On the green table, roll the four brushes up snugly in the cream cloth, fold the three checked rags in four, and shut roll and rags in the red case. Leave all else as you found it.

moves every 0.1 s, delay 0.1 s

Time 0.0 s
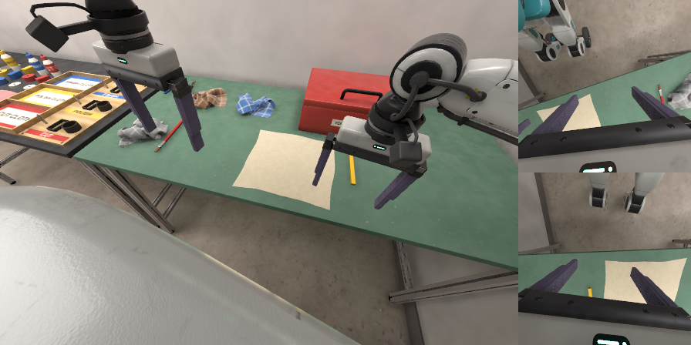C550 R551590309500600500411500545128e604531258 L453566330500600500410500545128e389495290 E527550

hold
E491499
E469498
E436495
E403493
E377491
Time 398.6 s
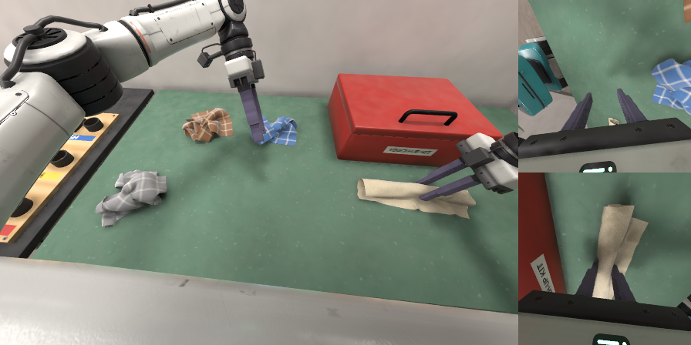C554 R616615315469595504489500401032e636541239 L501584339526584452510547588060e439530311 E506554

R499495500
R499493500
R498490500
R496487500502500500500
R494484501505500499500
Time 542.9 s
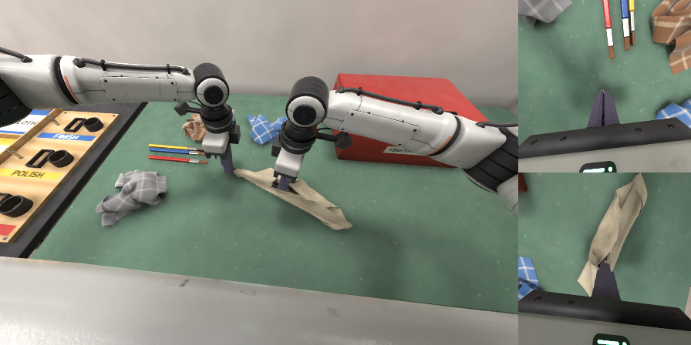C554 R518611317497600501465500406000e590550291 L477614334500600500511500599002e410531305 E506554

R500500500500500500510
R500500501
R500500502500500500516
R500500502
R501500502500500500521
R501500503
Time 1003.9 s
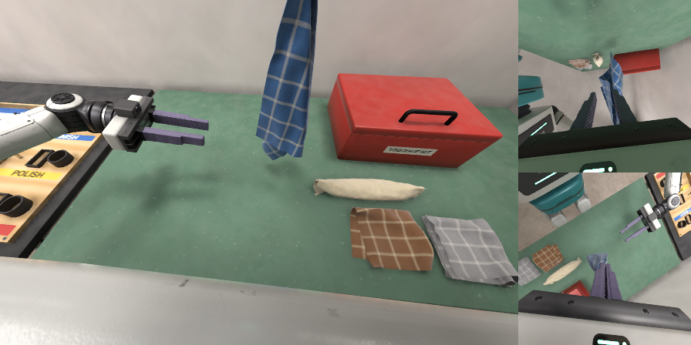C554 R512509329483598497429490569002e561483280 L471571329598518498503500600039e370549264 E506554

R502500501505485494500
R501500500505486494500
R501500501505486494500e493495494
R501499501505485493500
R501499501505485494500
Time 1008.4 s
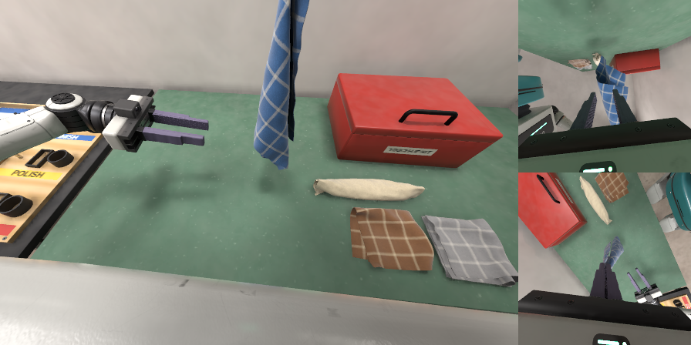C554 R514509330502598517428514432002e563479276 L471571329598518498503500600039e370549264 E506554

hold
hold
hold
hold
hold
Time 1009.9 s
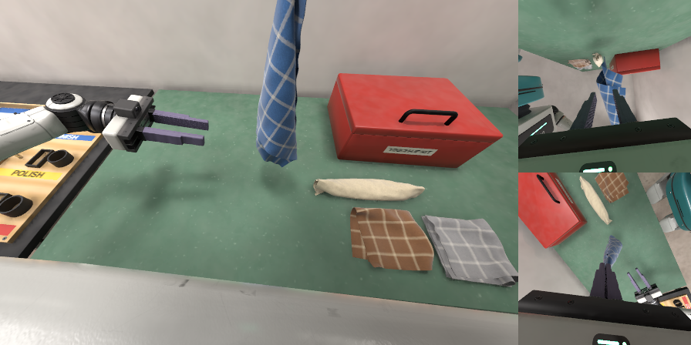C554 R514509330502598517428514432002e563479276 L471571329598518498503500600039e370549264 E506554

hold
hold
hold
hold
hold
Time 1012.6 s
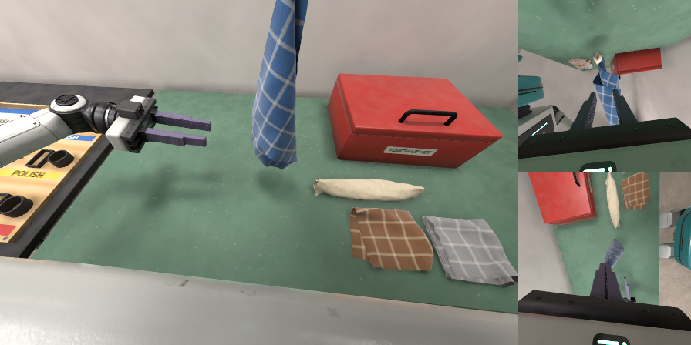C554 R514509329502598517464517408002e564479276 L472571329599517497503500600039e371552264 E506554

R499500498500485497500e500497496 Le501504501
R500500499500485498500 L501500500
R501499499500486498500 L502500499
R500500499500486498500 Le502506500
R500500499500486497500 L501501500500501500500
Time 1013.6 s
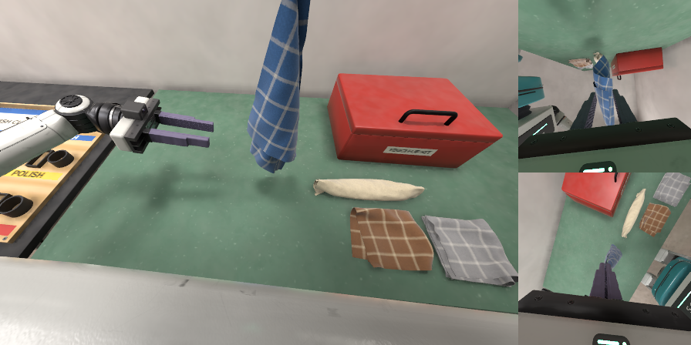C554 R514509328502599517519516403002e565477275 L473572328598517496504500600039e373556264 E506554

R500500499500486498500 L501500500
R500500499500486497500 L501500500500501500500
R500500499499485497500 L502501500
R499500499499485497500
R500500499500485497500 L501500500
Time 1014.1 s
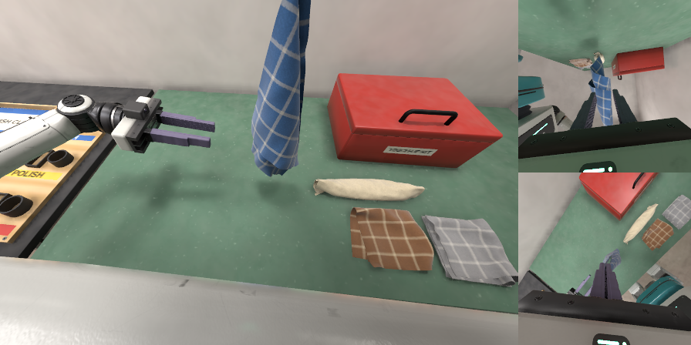C554 R515509327502599517546514412002e565478275 L474572328598517495505500600039e373557265 E506554

R500500499500485498500e502496496 L501500499
R500500499500485498500 L502500499
R500499499500485497500e500496497 L502501500
R500500499500485497500
R499500499499486498500 L501501500500501500500
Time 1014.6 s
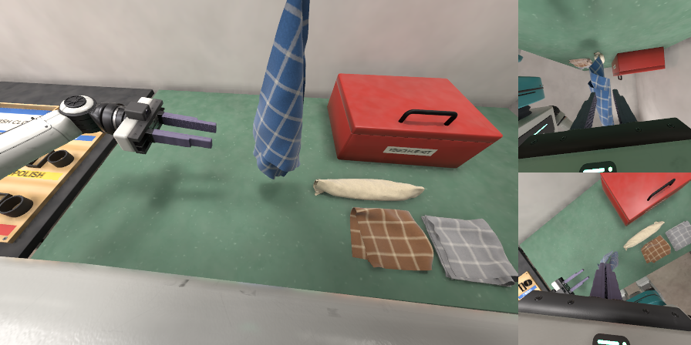C554 R515509327502598517570511429002e565477274 L475572328598517495505500600039e373557265 E506554

R500500499499486498500
R500500499500486498500 L502500500
R500500499500491498500 L501500500
hold
hold
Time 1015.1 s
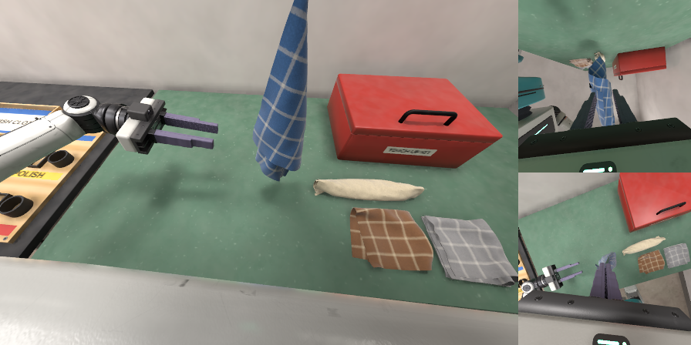C554 R514509326502599517585507448002e566478275 L476573328598517494506500600039e374558266 E506554

hold
hold
hold
hold
hold
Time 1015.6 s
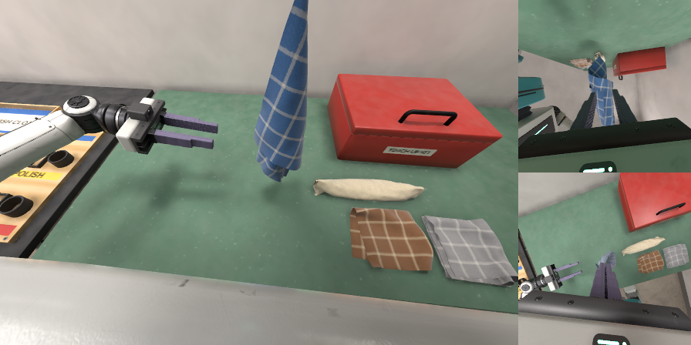C554 R514509326502599517585507448002e566478275 L475573328598517494506500600039e374558266 E506554

hold
hold
hold
hold
hold
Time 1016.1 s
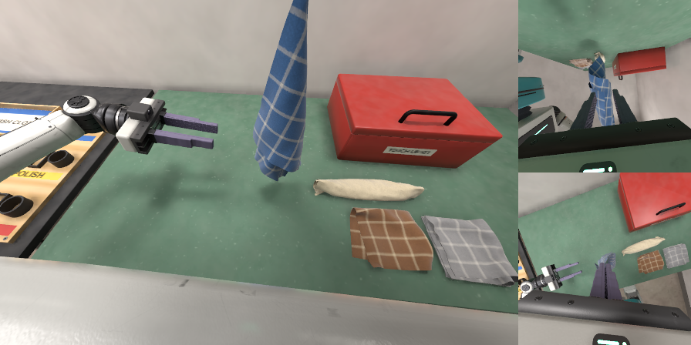C554 R514509326502599517585507448002e566478275 L475573328598517494506500600039e374558266 E506554

hold
hold
hold
hold
hold
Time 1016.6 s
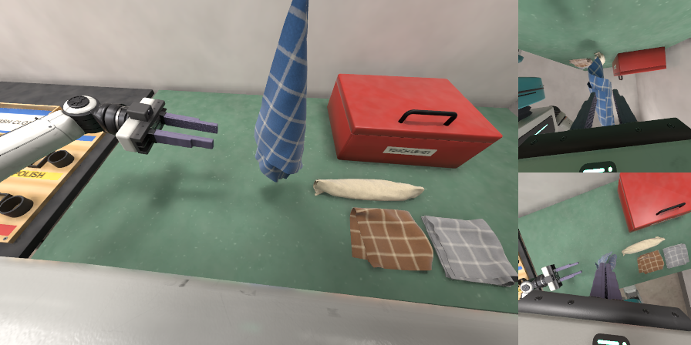C554 R514509326502599517585507448002e566478275 L475573328598517494506500600039e374558266 E506554

hold
hold
hold
hold
hold
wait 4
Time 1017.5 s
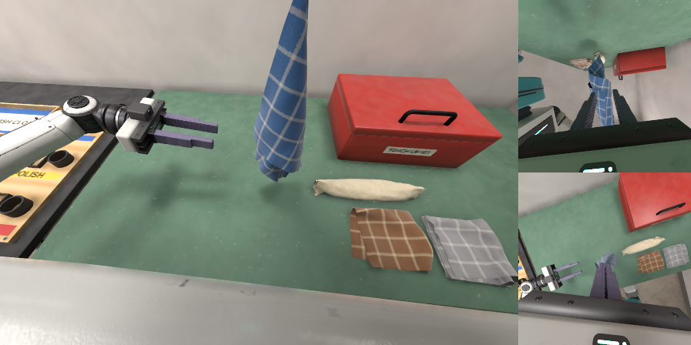C554 R514509326502599517585507448002e566478275 L475573328598517494506500600039e374558266 E506554

hold
hold
hold
hold
hold
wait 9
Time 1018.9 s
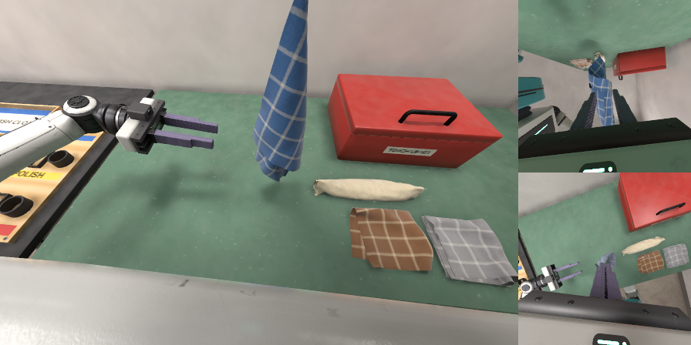C554 R514509326502599517585507448002e566478275 L475573328598517494506500600039e374558266 E506554

hold
hold
hold
hold
hold
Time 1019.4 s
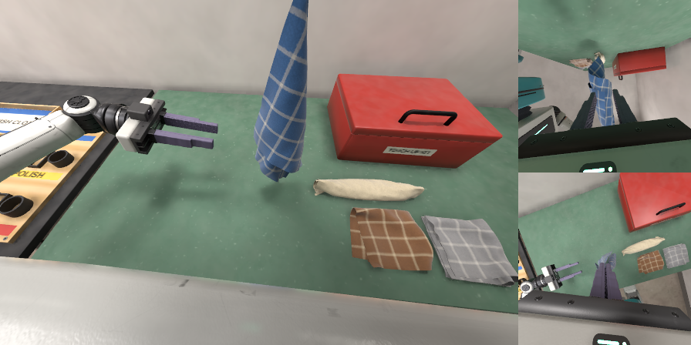C554 R514509326502599517585507448002e566478275 L475573328598517494506500600039e374558266 E506554

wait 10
R501500500499500503500
R502500500499501505500
R502500500498502506500
R501500500498502506500
R501500500498502506500
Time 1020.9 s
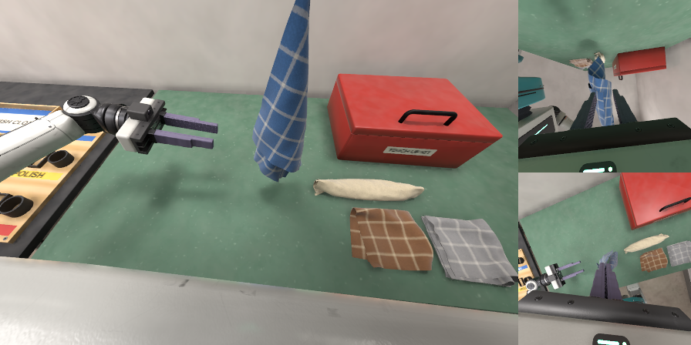C554 R515509326497599515584511446002e569479275 L475573328598517494506500600039e374558266 E506554

R501501499498502506500e512502499
R502501499498502506500
R502499500498501507500
R501500500498501507500
R501500500498502506500
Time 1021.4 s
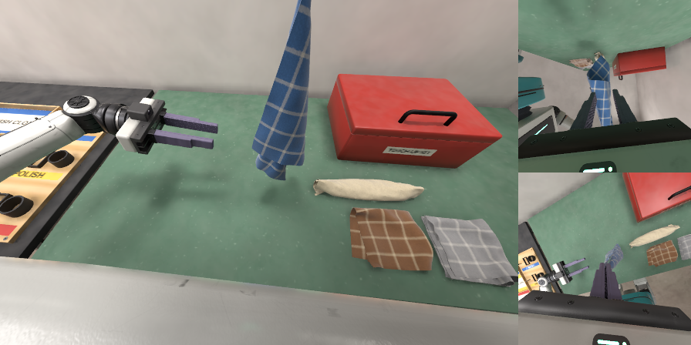C554 R516509326485598512580519443002e575480276 L475573328598517494506500600039e374558266 E506554

R501500500498502506500
R502500500498502506500
R502500500499502506500
R501499500499502506500
R501499500499501504500
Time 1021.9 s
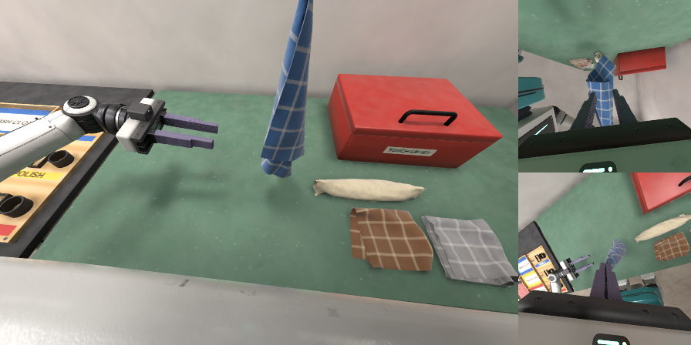C554 R517509326475596509575526439002e581483276 L475573328598517494506500600039e374558266 E506554

hold
hold
hold
hold
hold
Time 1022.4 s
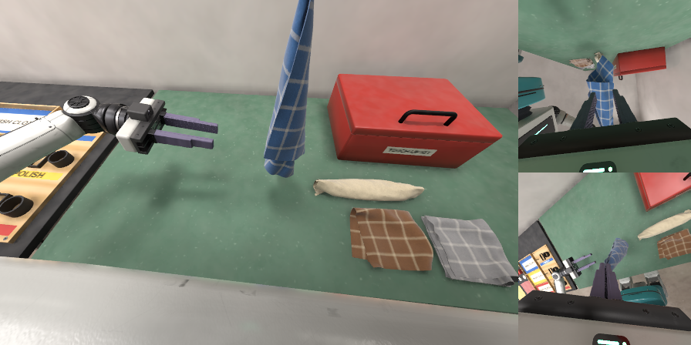C554 R517509326471595509574528438002e583484276 L475573328598517494506500600039e374558266 E506554

hold
hold
hold
hold
hold
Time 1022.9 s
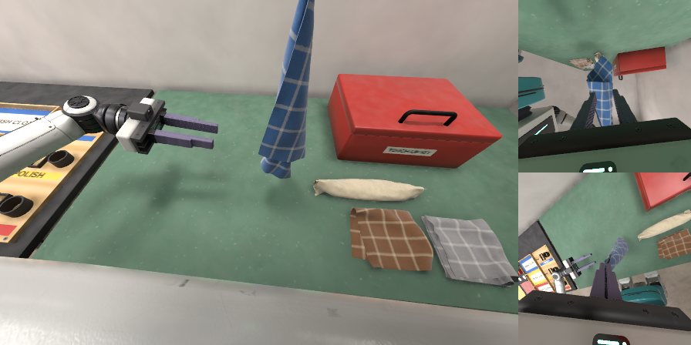C554 R517509326471595509574528438002e583484276 L475573328598517494506500600039e374558266 E506554

hold
hold
hold
hold
hold
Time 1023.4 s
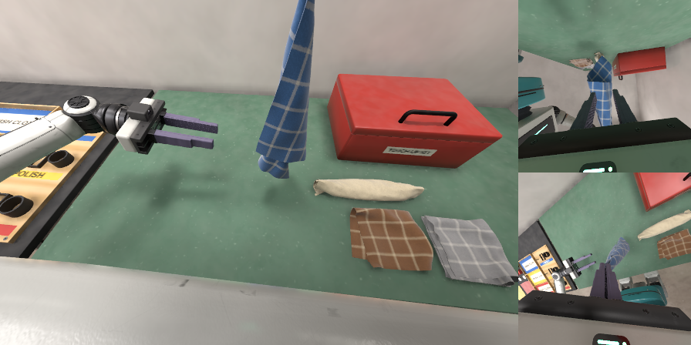C554 R517509326472595509574528438002e583484276 L475573328598517494506500600039e374558266 E506554

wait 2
L503499496500501500500
L505498492
L506497491500502500500
L507496491500502499497
L507497491500502499500
L506497491500502499500
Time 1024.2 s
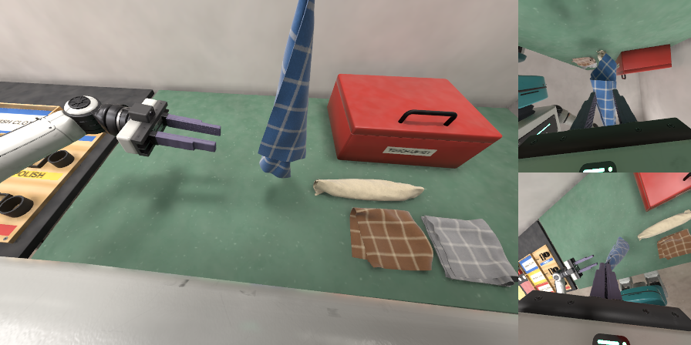C554 R517509326472595509574528438002e583484276 L478572324598516492509500600039e373558265 E506554

L506497491500502499500
L507497491500502499500
L507497491500502499500
L506497491500502500500
L506497491500502500500
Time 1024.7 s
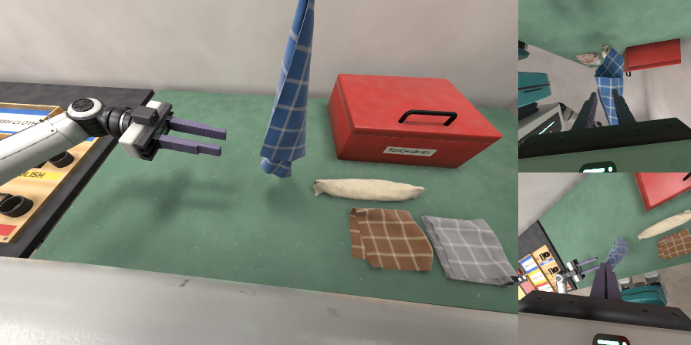C554 R517509326472595509574528438002e583484276 L482570320598515488512500599036e373558265 E506554

L506498492500502499500
L504499495
L501499498
hold
hold
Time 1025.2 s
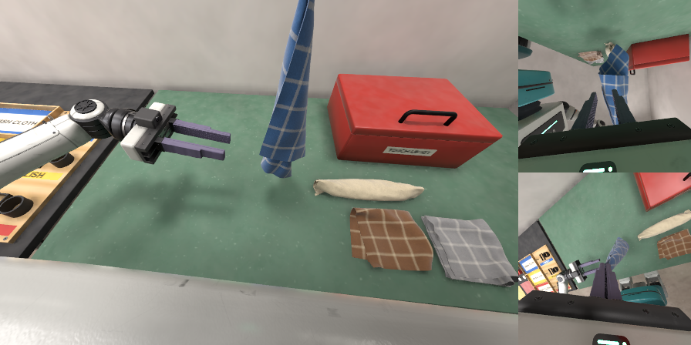C554 R517509326472595509574528438002e583484276 L484569316598514486515499599036e374558265 E506554

hold
hold
hold
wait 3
L505500499500502500495
L510499498499503500492
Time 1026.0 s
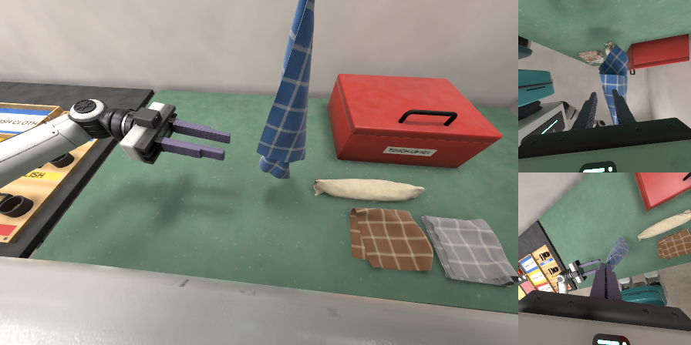C554 R517509326472595509574528438002e583484276 L484569316598514485515499599036e374558265 E506554

L512498498499503500500
L511499497500504500495
L511499497500504499500
L511499497500503499496
L511499497500503500500
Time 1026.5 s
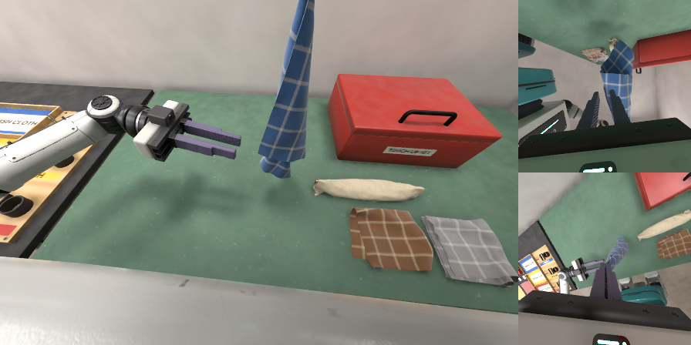C554 R517509326472595509574528438002e583484276 L490568315597513478522500598021e378562270 E506554

L511499498500504500497
L511498498499504500500
L511498497499503500500
L509499498
L507501498
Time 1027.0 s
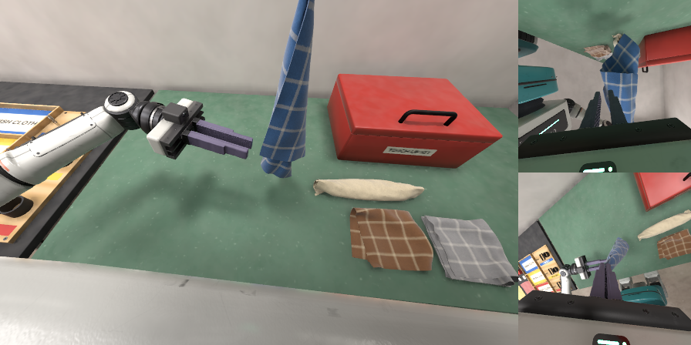C554 R517509326472595509574528438002e583484276 L496568313595513472528501596018e382564275 E506554

L506501498
L506501498
L506500498
L506500498
L507501498
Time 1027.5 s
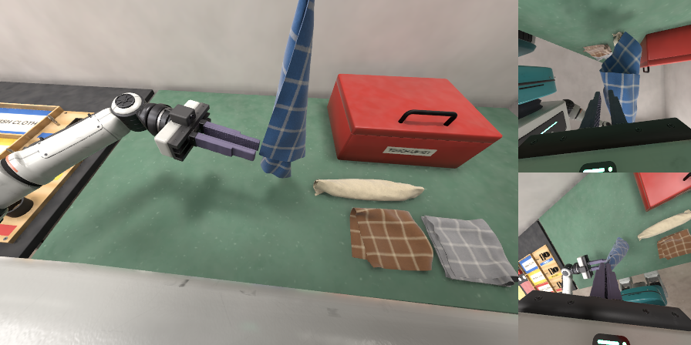C554 R517509326472595509574528438002e583484276 L500568312595513472528501596018e384565277 E506554

L507501498
L506500499
L506500499500500499497
L506501498
L506501498
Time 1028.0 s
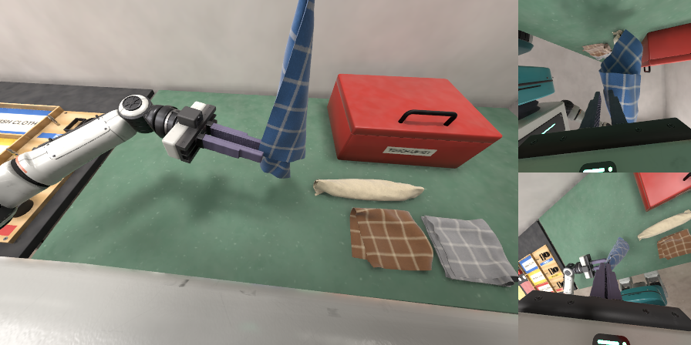C554 R517509326472595509574528438002e583484276 L503568311595512472528501596018e385567278 E506554

hold
hold
hold
L500500500
hold
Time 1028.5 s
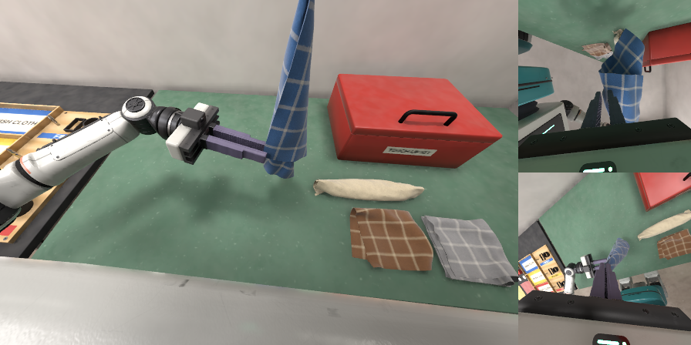C554 R517509326472595509574528438002e583484276 L505568311595512472528501596015e386567278 E506554

hold
hold
hold
hold
hold
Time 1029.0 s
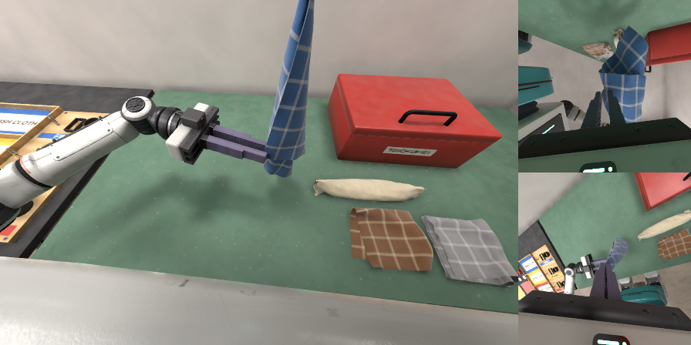C554 R517509326472595509574528438002e583484276 L505568311595512472528501596015e386567278 E506554

hold
hold
hold
hold
hold
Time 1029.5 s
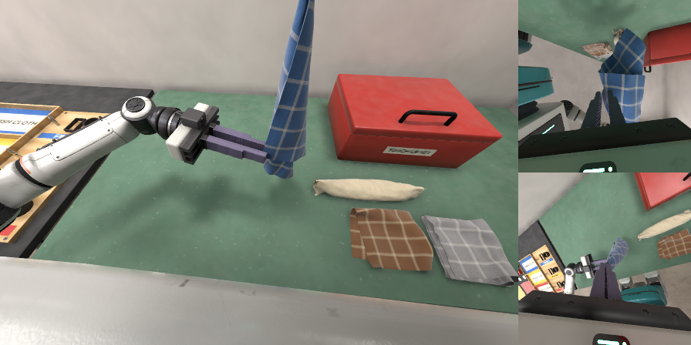C554 R517509326472595509574528438002e583484276 L505568311595512472528501596015e386567278 E506554

hold
hold
hold
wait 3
L501500499
L502500498
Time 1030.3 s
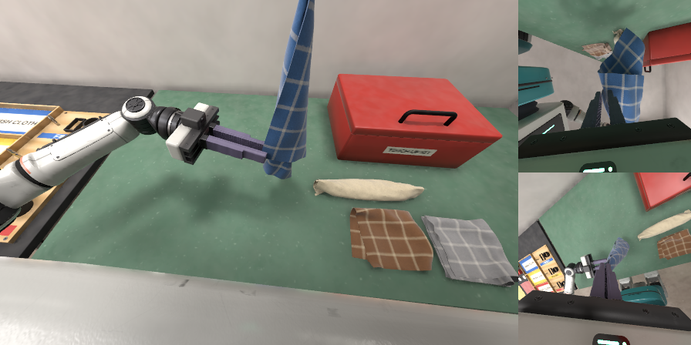C554 R517509326472595509574528438002e583484276 L505568311595512472528501596015e386567278 E506554

L503501498
L503501498
L503500497501501500500
L503500497
L503500497
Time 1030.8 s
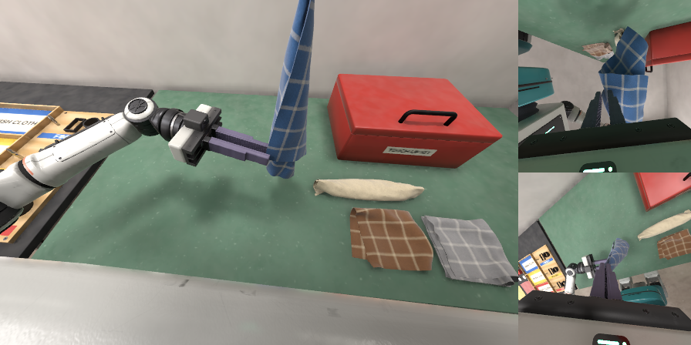C554 R517509326472595509574528438002e583484276 L506569310595512472529500596015e387568278 E506554

L503500498
hold
hold
L500500499
hold
hold
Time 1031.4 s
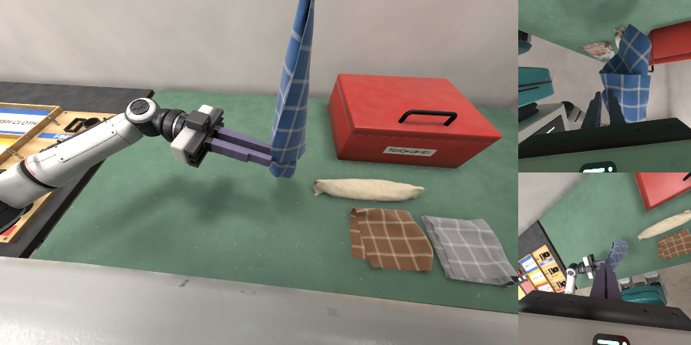C554 R517509326472595509574528438002e583484276 L507569309595512471529500596015e387568279 E506554

hold
hold
L500500500500497501503e495495498
L500500499500495500506e491494494
L500500498500494500500e490496491
L500500498500494500508
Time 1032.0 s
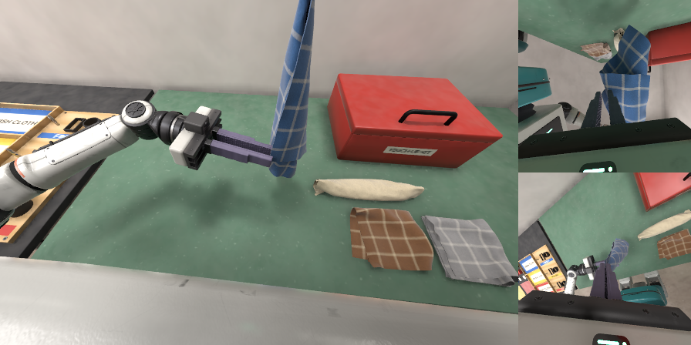C554 R517509326471595509574528438002e583484276 L507569309596512476524500597017e385566277 E506554

L500500498500494500500
L500500498500494500503
L500500499500494500500
L500500499500495500500
L500500499500497500500
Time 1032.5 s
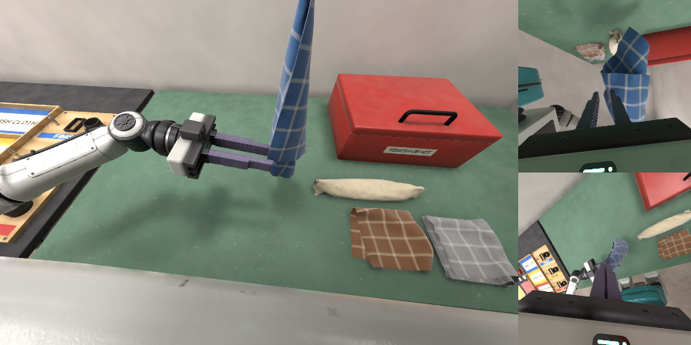C554 R517509326471595509574528438002e583484276 L507568308598513487513500599026e380565272 E506554

hold
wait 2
L500500500500500500493
L501499500499500500486
hold
L501499500500500499500
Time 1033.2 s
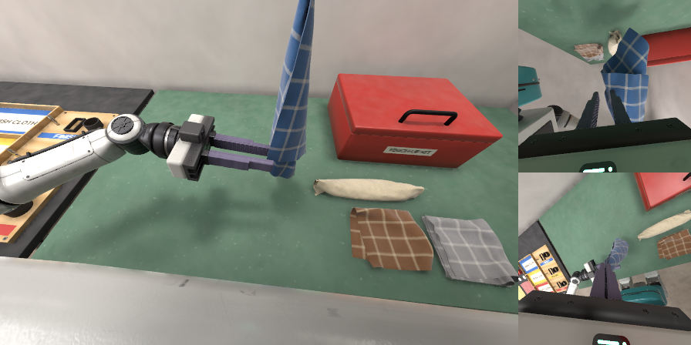C554 R517509326472595509574528438002e583484276 L507568307599513489511500599026e380564271 E506554

hold
L501500500500500500488
hold
hold
hold
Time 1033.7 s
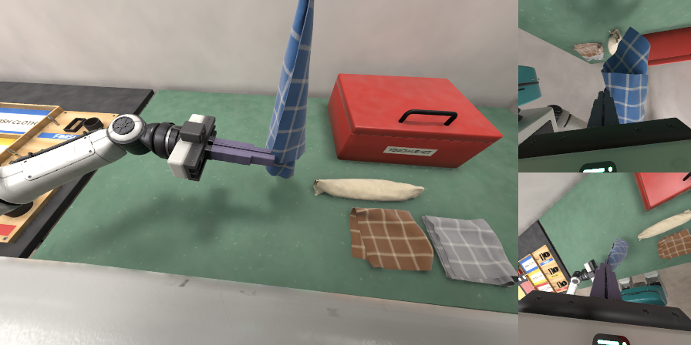C554 R517509326472595509574528438002e583484276 L508568307599512489511501599002e380565272 E506554

hold
hold
hold
hold
R499501498499503500500 L493497500500500502500
R499503496498506500500 L487495501501500503500
